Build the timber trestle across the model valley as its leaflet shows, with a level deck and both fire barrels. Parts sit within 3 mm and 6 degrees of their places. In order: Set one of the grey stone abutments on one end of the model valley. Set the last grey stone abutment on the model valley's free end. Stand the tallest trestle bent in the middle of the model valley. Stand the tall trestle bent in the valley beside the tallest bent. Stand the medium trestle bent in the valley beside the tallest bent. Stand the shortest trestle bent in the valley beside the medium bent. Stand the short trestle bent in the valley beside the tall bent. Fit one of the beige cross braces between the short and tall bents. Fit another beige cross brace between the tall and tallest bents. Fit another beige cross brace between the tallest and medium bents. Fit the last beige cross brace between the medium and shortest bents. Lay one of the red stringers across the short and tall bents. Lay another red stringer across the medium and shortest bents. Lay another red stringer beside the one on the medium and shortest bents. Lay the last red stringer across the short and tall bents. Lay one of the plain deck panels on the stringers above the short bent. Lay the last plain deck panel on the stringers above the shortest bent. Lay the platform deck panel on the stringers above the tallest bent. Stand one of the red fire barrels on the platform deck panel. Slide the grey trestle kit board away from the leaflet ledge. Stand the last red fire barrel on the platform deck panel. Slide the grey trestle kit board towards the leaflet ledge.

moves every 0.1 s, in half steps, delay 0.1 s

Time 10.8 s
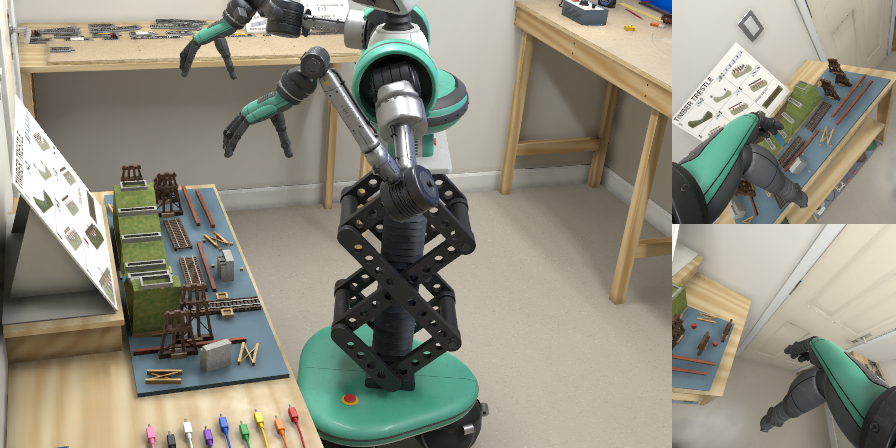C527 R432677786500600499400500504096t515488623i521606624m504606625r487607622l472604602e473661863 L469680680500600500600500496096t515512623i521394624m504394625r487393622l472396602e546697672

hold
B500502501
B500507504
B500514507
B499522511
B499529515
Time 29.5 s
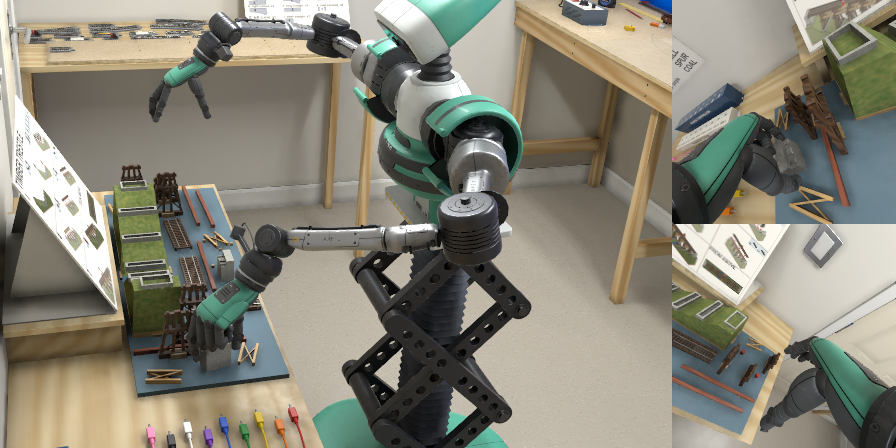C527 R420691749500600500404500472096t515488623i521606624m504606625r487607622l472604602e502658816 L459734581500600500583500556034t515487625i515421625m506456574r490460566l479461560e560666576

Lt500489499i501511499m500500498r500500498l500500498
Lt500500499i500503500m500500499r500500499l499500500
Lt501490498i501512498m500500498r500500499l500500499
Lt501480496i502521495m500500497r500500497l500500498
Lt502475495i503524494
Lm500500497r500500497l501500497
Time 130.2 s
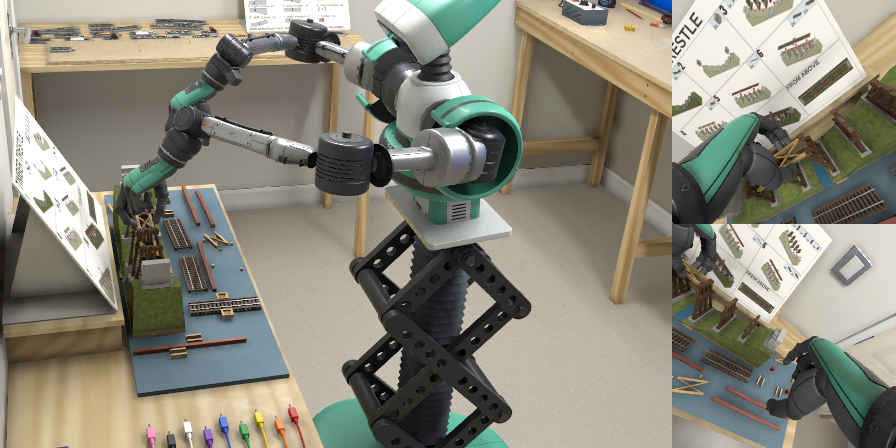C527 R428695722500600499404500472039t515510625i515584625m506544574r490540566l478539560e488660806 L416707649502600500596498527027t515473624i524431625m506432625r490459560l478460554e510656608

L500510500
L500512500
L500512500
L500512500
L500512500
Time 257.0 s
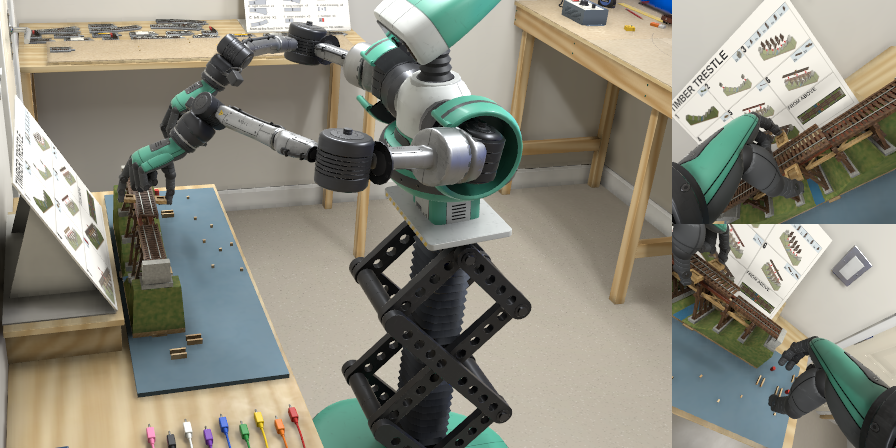C527 R428695722500600499404500472047t515516624i524578625m507578625r490540566l479540559e488661806 L415700657487599497595514529052t515498625i515408625m506455563r490458556l478458551e510654610

hold
L502500501
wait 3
L503504497498500499500
L503510497
L503514497498500499500
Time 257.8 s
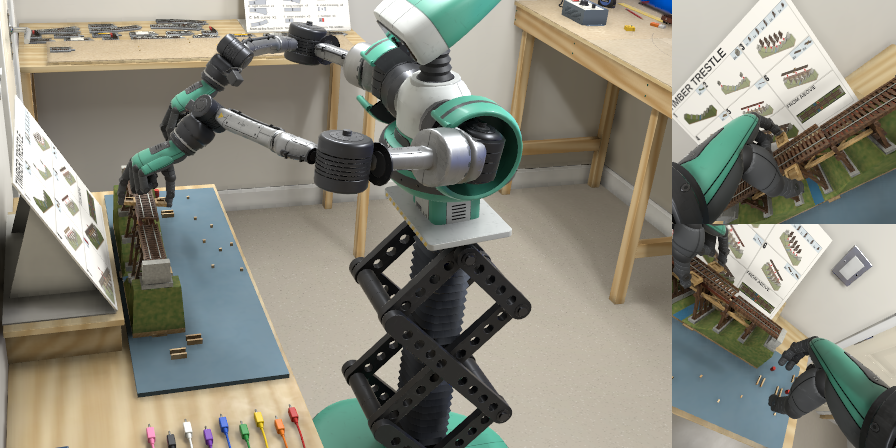C527 R428695722500600499404500472047t515516624i524578625m507578625r490540566l479540559e488661806 L415701657487599496595514529052t515498625i515408625m506455563r490458556l478458551e510655610

L501512498
L498506499
L494502500
L491502502502500492500
L493502502504500487500
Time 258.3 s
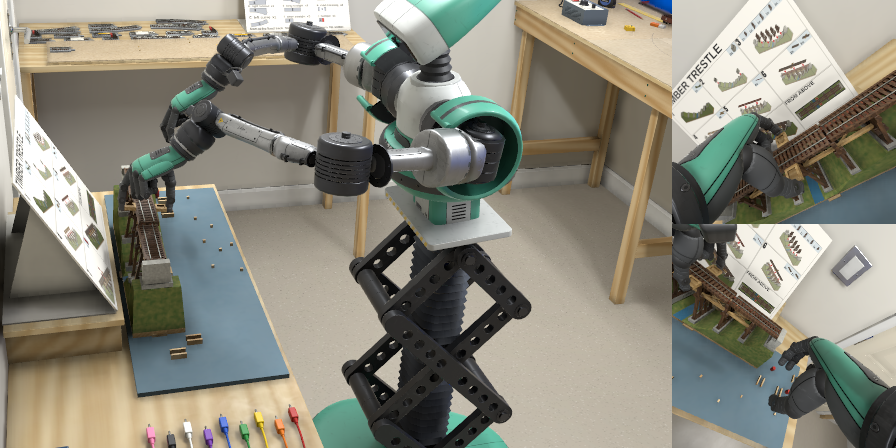C527 R428695722500600499404500472047t515516624i524578625m507578625r490540566l479540559e488661806 L415703657487599496595513529052t516498625i515408625m506455563r490458556l478458551e509656611

L496502501505500483500
L496504499505500483500
L498502499503500488500
L500502500
hold
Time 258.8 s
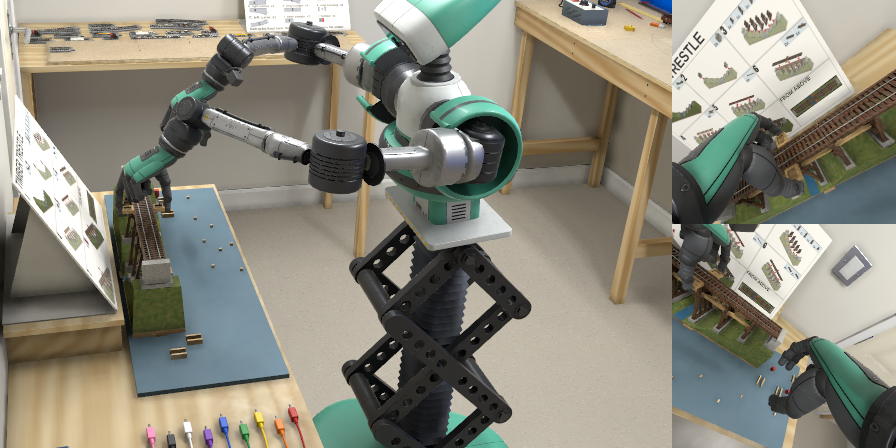C527 R428695722500600499404500472047t515516624i524578625m507578625r490540566l479540559e488661806 L414704657500600500596500529052t516498625i515408625m506455563r490458556l478458551e507656614

L502500501
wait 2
L500500500
Rt500499500i500502500
Rt500493501i498509501m499491497
Rt500484501i495518501m498475480
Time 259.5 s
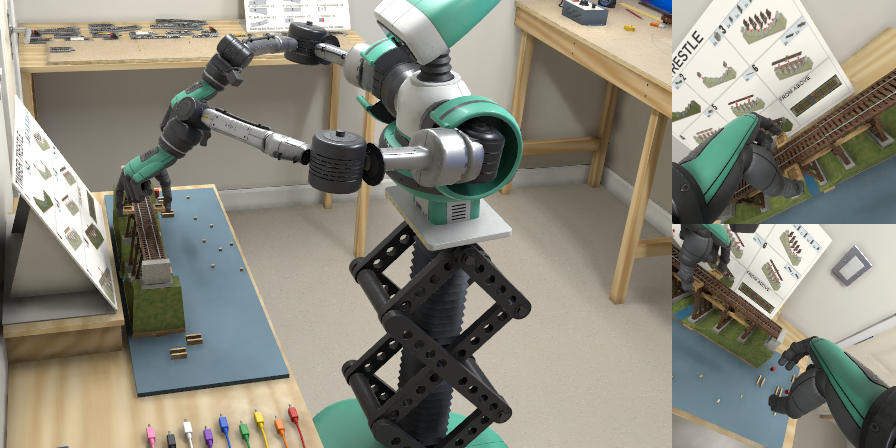C527 R428695722500600499404500472048t515515624i523579625m507577625r490540566l479540559e488661806 L414705657500600500596500529052t516498625i515408625m506455563r490458556l478458551e507656614

Rt500477500i494520500m499468461
Rt501479498i494519497m501477456
hold
Rm501498487
Rt500498499m500499496
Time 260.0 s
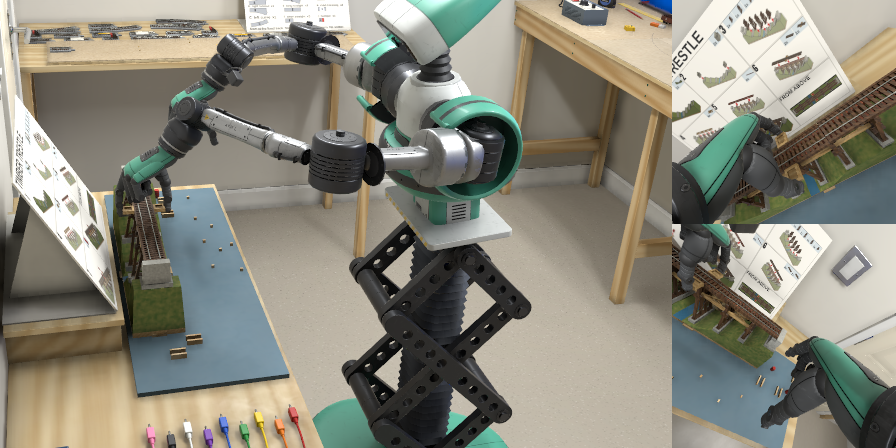C527 R428695722500600499404500472070t515489623i516603625m506544577r490540566l479540559e488661806 L414705657500600500596500529052t516498625i515408625m506455563r490458556l478458551e507656614

Rm500500498
Lt500485500i501516500r500499500
Lt501500500i500501500r500500499
R493498502500498500500t499511502i499495501 L500494500t500501500i500499500r500501500
R482496503500494500500t499517502i499489501 L502488501t500501500i500498500r500501500
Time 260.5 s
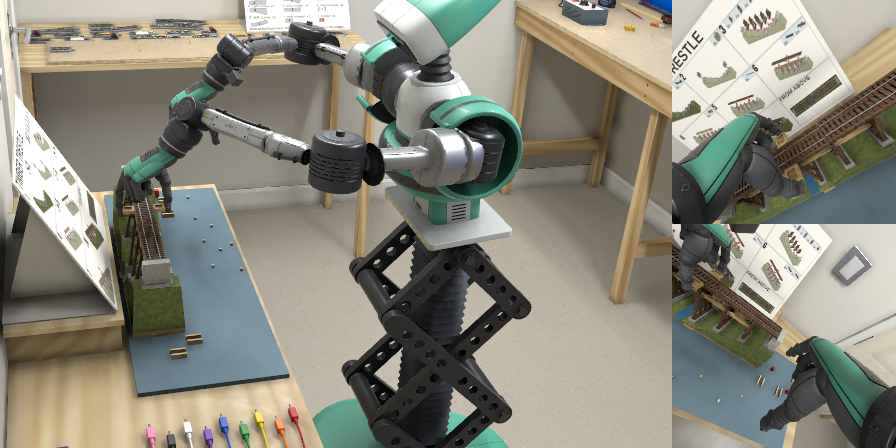C527 R428695722500600499404500472071t515488623i516604624m506544574r490540566l479540559e488661806 L414705657500600500596500529054t516500625i515407625m506455563r490458556l478458551e507656614

R463504504500486500500t500517501i500488500 L502474499t500501500i500498500e505482497
R444520506500478500500t500512500i500493499 L506462495t500502500i500498500r500499500
R424544509500472500500t500510500i500492499 L519454478t500508500i500492500m500501504r500501502l500501503
R411564511500466500500t500513500i500489500 L542458458m500500506r500501506
R414584510500462500500t500514500i500487500e482524478 L564464433m500500506r500501505l501502506
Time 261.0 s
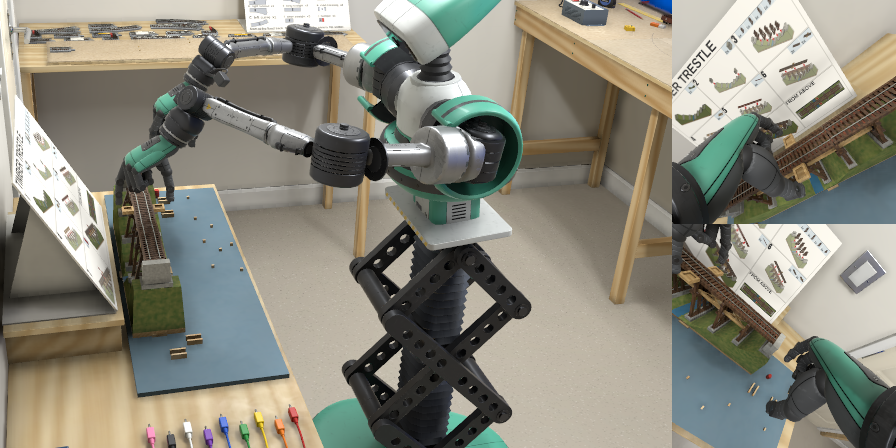C527 R415701723501600500410501456041t515510625i515587625m506544574r490540566l479540559e485664802 L417697655500600499596501529063t516506624i515400625m506456565r490459557l478459552e511652609

R429598508499462502500i500488500e480526475 L581472418m500500506l500501503
R450602506499464504500t500508500i500488500 L592482408m500501505r500499504l500500503
R469598505498468501500t500498500i500498500 L597488406m500501504l500500502e597500412
R484582504498474501500t501504499i501495499m500500498r500500499l500500499 L597494406501500498500e605504421
R493562502499482502500t500502500i500496500m500499500r499500500l500499501 L595498405m500500501r500500502e610508431
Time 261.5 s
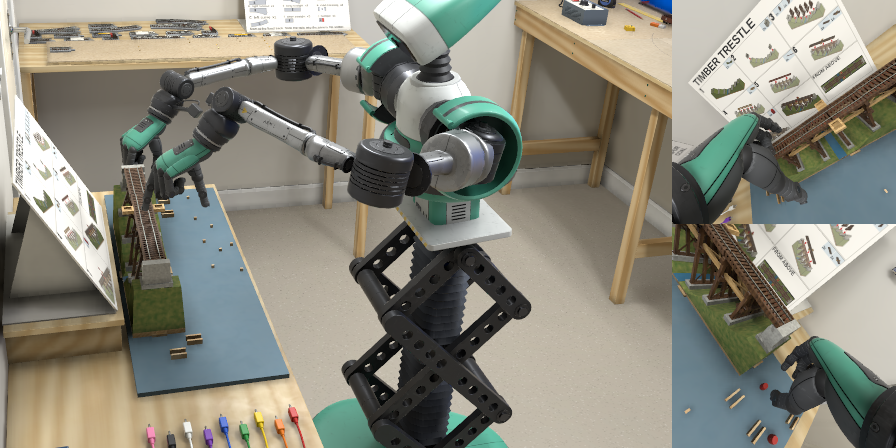C527 R401724725502600499428501431022t515521625i515572625m506544574r490540566l479540559e481671796 L438692633499600500596501529067t516509624i515397624m506456573r490459564l478460558e532651587

R498540499499490502500t500504500i500496500m500499500 L589500410m500500501l501500501
R502526501t500503500i499497500m500500501r500500501 L580504419
R502512501i500498500l501500500 L564508438501500498500r500501501l500501501
R499506502t500507499i500494499m500501498r500501498l501501498 L547510455l500501501
Rt499500500i500499500m500501500r500500499l501500500 L529512471501500498500
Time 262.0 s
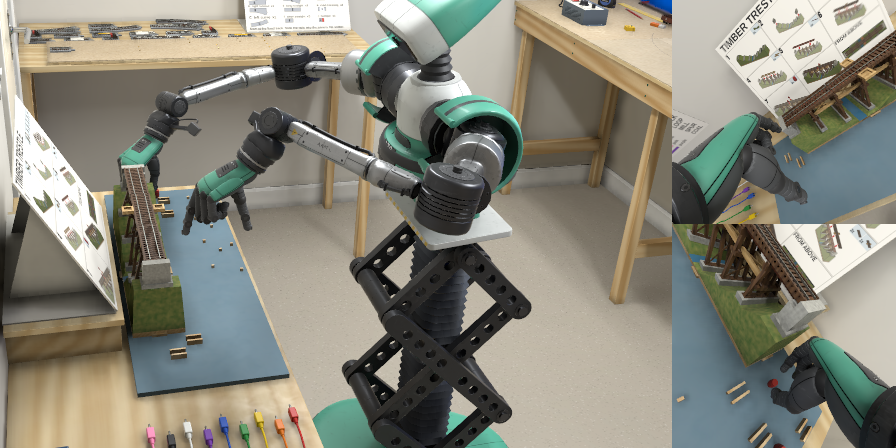C527 R400732725501600499433500426014t515526624i515568625m506543574r490540566l479539560e481674795 L458693614499600500596501529067t516509624i515397624m506457574r490460566l478461559e555655577

Rt500504499i500496499m500500499r500500499l500500499 L515512484
Rt500498501i500502501m500500501r500500501l500500501 L507508492
hold
L500500500
Rt500499500
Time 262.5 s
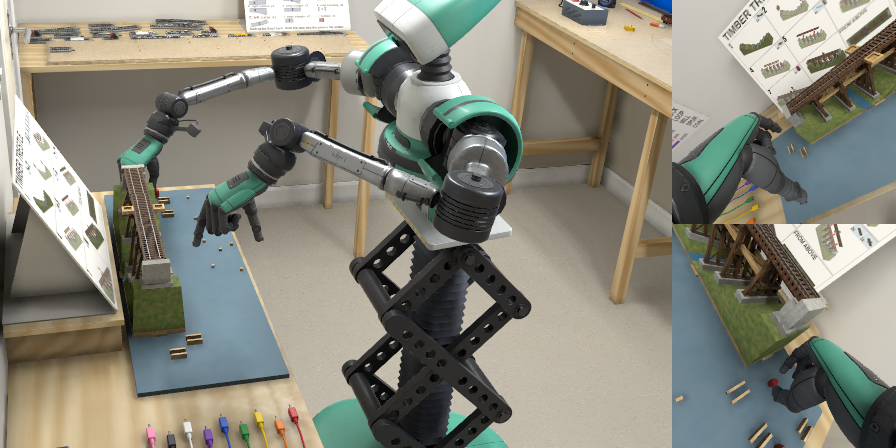C527 R400733725501600499432500426013t515527625i516567626m506544574r490540566l479539559e481674795 L461695611500600500596500530067t516509624i515397624m506457574r490460566l478461560e558656576

hold
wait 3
R502504501
R502512501500498500500
R500518500
R500518500
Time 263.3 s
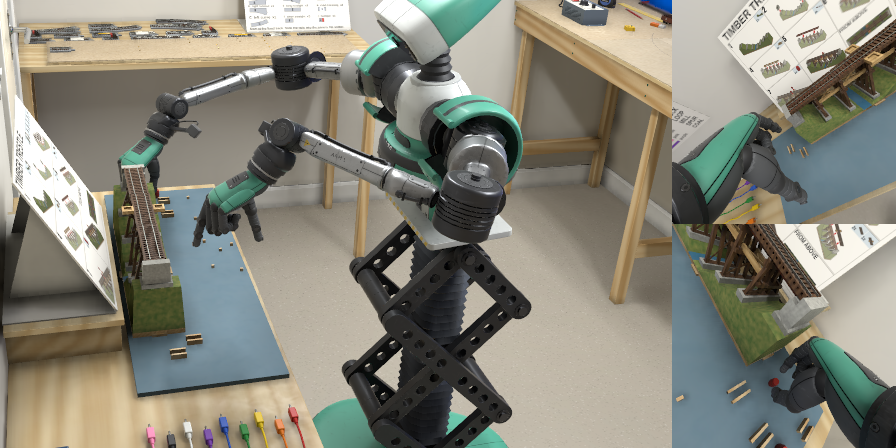C527 R400734725501600499433500426014t515527624i516567626m506544574r490540566l479539560e481674795 L461695611500600500596500530067t516509624i515397624m506457574r490460566l478461560e558656576

R500516500
R500514500
R500508500
R500506500
hold
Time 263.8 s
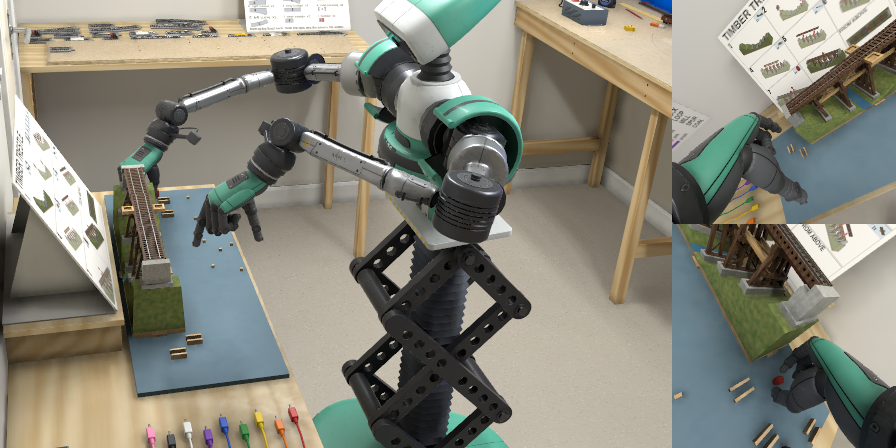C527 R400738725501600499433500426014t515527624i516567626m506544574r490540566l479539560e481676795 L461695611500600500596500530067t516509624i515397624m506457574r490460566l478461560e558656576

Rt500505500i500494500
hold
Rt500505500i500494500
Rt500505500i500493500
Rt500504500i501494500
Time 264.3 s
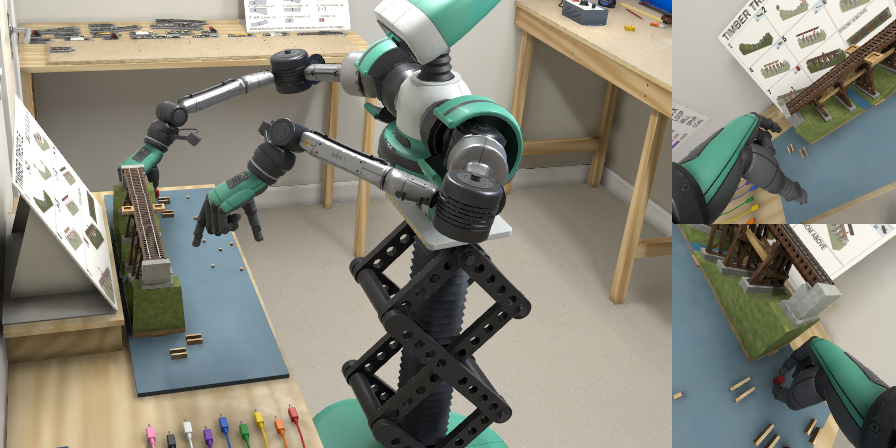C527 R400738725501600499433500426006t515532624i516561626m506544574r490540566l479539560e481676795 L461695611500600500596500530067t516509624i515397624m506457574r490460566l478461560e558656576

Rt500504500i501493500
Rt500503499i501495498
Rt501508497i501491496m500500498r500500498l500500498
R502500501t501513496i502488495m500500497r500500497
Rl501500497
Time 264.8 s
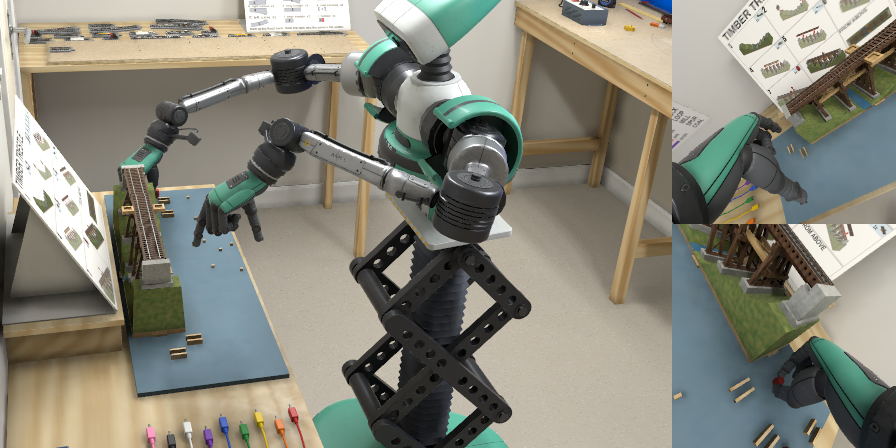C527 R400738725501600499433500426003t515533625i516557626m506544573r490540565l479539559e481676795 L461695611500600500596500530067t516509624i515397624m506457574r490460566l478461560e558656576

Rm500500497r500500497
Rt502512496m500500497r500500497l501501498
Ri502488496m500500497l501500498
Rm500500497r500500497l500500498
hold
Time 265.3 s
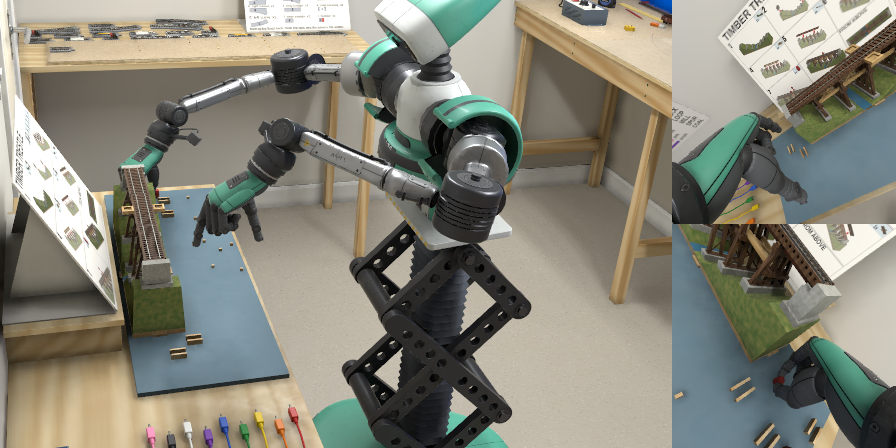C527 R400738725501600499433500426002t515534624i516557626m507544568r490540561l479540555e481676795 L461695611500600500596500530067t516509624i515397624m506457574r490460566l478461560e558656576

R500498500m500500497r500501497l500500498
R500492500
R500482500m500500497r500501498l500501498
R501468498500502500500
R501454498m500501498r499501498
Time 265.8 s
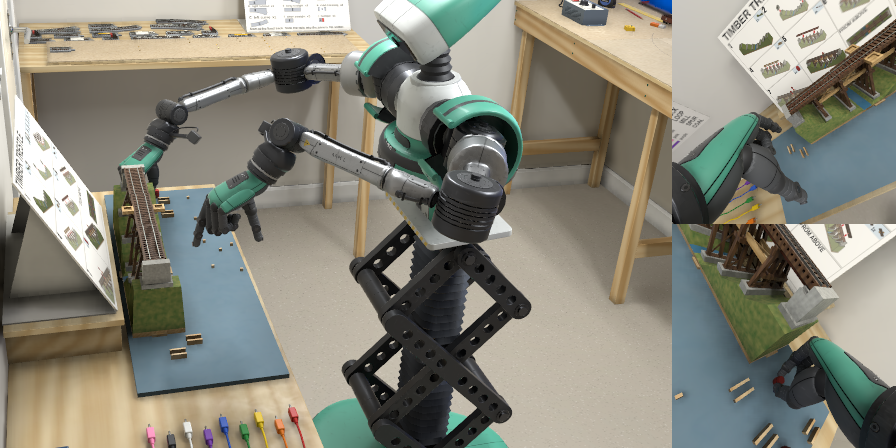C527 R400736725501600499433500426002t515534624i517557626m507544564r490541558l479540552e481675795 L461695611500600500596500530067t516509624i515397624m506457574r490460566l478461560e558656576

R501432496500504500500
R500412494500504500500t503512497l500501499
R500394485500506500500e492460498
R504384474500506500500r500501499
R504382457500508500500
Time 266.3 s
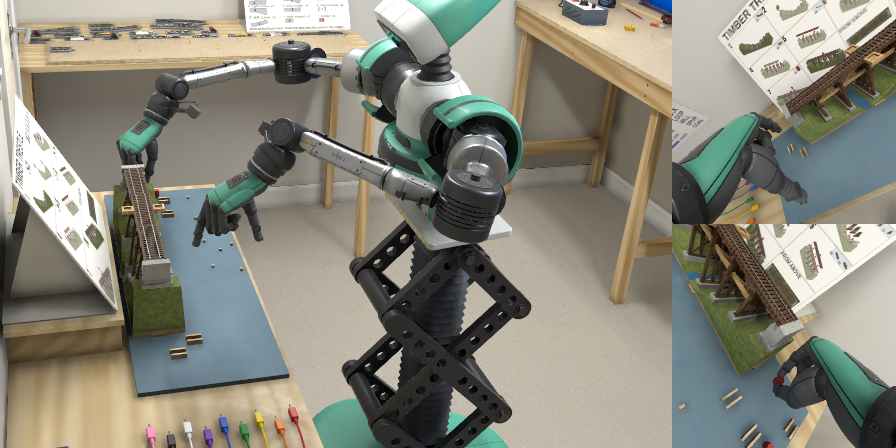C527 R400715723500600499430499428003t515534624i517557626m507545563r490542556l478541551e480667796 L461695611500600500596500530067t516509624i515397624m506457574r490460566l478461560e558656576

R506388443500506500500
R508406423501506498500
R510424405501506498500
R512452389502508501500e464470425
R513472381502508501500e470474420
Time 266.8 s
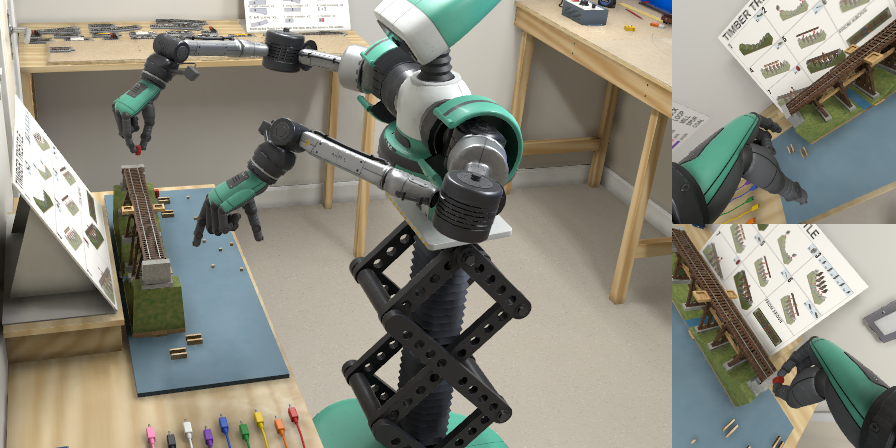C527 R402691705501600499426500432003t515534625i517557626m507545563r490543556l478542551e473659783 L461695611500600500596500530067t516509624i515397624m506457574r490460566l478461560e558656576

R514494377500508500500e472482412
R514504375500506500500e477490408
R514514375499506502500e482496405
R513516379499506502500e488498400
R512518391499506502500e494500407
